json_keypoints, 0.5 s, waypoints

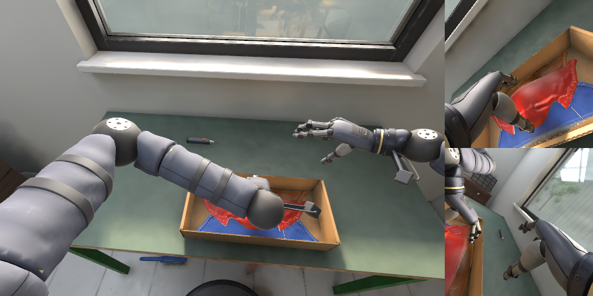R 489 -251 991, 27 51 -82, 38 72 57, 96, tips 15 -12 123, 24 106 124, 6 106 125, -10 40 66, -21 39 59. L 384 -105 860, -1 0 -100, -100 9 1, 96, tips 15 13 122, 21 -105 124, 4 -107 125, -12 -107 122, -28 -102 104. Base. Head 0 50. Camera 127 0 1422, 64 0 -77, 0 -100 0
{"right": {"points": [456.6, -311.7, 1089.5, 466.6, -292.8, 958.0, 511.2, -209.0, 1024.6], "thumb": [15.4, -12.3, 122.9], "index": [23.8, 106.2, 123.9], "middle": [6.0, 106.4, 125.0], "ring": [-9.7, 40.1, 66.0], "little": [-21.5, 39.0, 59.4]}, "left": {"points": [384.9, -104.9, 980.0, 326.5, -99.7, 860.3, 442.0, -110.3, 859.7], "thumb": [15.1, 13.4, 122.5], "index": [21.0, -105.2, 124.4], "middle": [4.0, -107.3, 124.9], "ring": [-12.2, -106.8, 121.9], "little": [-27.9, -102.0, 103.6]}, "base": [0.0, 0.0, 0.000], "head": [-0.002, 0.874]}

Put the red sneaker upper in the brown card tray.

{"right": {"points": [457.4, -311.7, 1090.5, 466.7, -293.2, 958.8, 511.6, -209.1, 1025.0], "thumb": [14.7, -13.6, 122.7], "index": [24.0, 106.8, 123.9], "middle": [6.0, 106.2, 125.1], "ring": [-9.8, 40.6, 65.9], "little": [-20.9, 38.8, 59.5]}, "left": {"points": [401.0, -112.4, 1050.9, 315.3, -97.2, 950.0, 419.5, -139.6, 921.7], "thumb": [15.2, 13.0, 122.7], "index": [21.1, -107.0, 123.7], "middle": [4.0, -107.2, 125.0], "ring": [-12.4, -106.3, 121.4], "little": [-28.4, -104.1, 102.3]}, "base": [0.0, 0.0, -0.001]}
